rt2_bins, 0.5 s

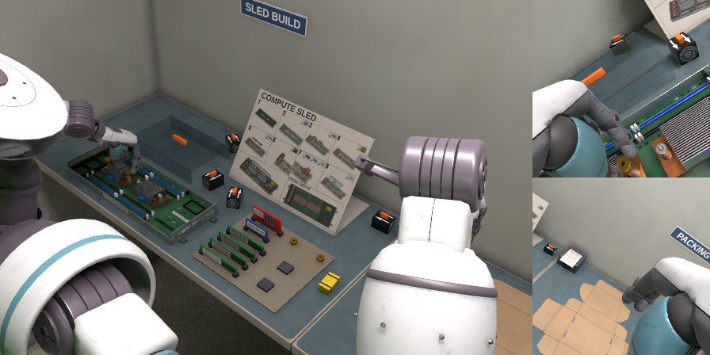R 429 -546 531, 0 0 -100, 100 0 0, 119, tips 21 -14 152, 30 130 154, 6 130 155. L 600 509 61, 1 0 -100, -100 0 -1, 0, tips 8 -46 153, 37 -70 155, 9 -55 87. Base. Camera -206 -756 1133, 60 52 -60, 67 -75 2

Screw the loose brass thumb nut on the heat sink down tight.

0 128 128 128 128 128 128 0 128 128 128 128 128 128 128 128 128 128 128 128 128 128 128 230 138 137 128 118 120 128 128 128 128 128 128 128
